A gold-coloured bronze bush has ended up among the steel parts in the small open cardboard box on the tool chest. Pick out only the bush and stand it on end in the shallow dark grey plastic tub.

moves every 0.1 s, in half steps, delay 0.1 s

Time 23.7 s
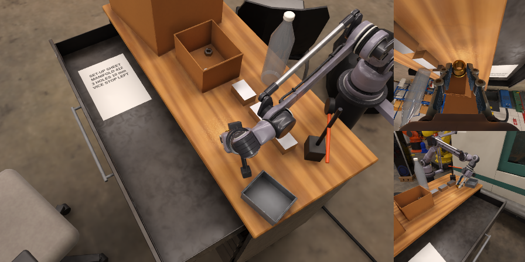C558 R523701374499583556402512481033

R518490472468494478500
R518490472468492478500
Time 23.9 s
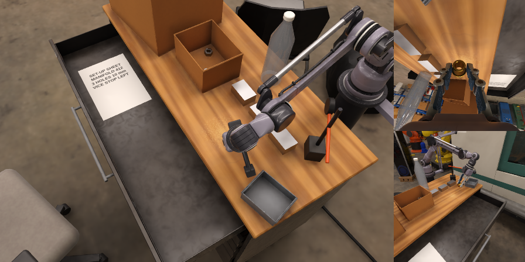C558 R525699371505589546404517477033

R518490470470492480500
R518492470470492480500
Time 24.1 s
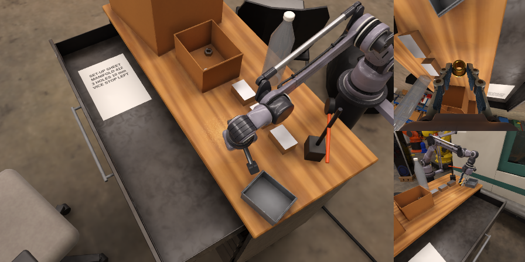C558 R527698368511593535406522472033

R518492470468492480500
R518492470469494482500
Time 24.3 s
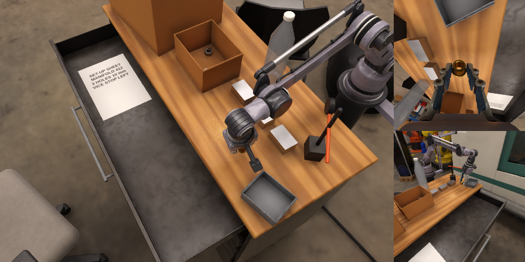C558 R529698365517595525409525467033

R520494470467494483500
R520494470467492483500
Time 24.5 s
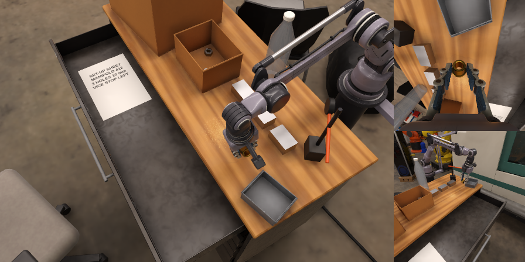C558 R531697361523596514412526461033

R520494468467492483500
R518496469467492485500
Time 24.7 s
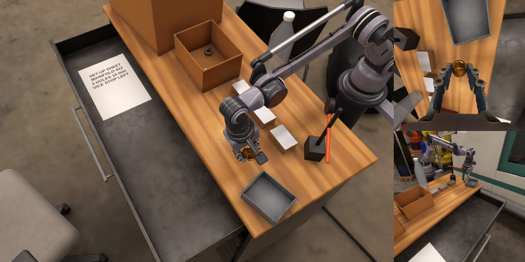C558 R533696358529596502415527455033

R518496470467492485500
R520498470467492485500
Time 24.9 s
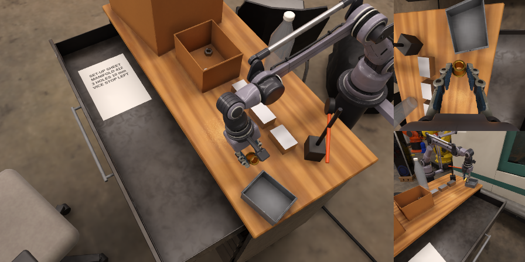C558 R535696354534594491418525449033

R520498470467492487500
R520498470467494487500
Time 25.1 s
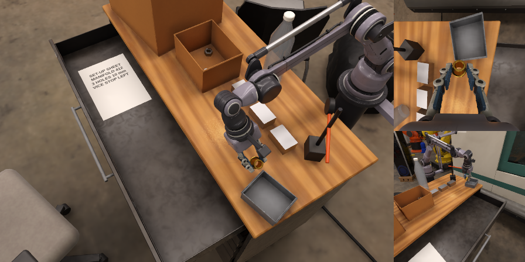C558 R537696351540590481421523444033

R520500470465494487500
R520502472465494487500
